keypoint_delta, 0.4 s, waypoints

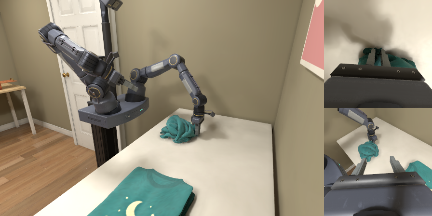R -140 199 851, 77 57 30, 36 0 -93, 70. L 232 559 1059, 1 100 1, -48 1 -88, 16. Base. Camera 580, 0 34 94, 100 1 0

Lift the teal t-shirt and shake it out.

R500500500 L500505500502499510491500490 B500500500
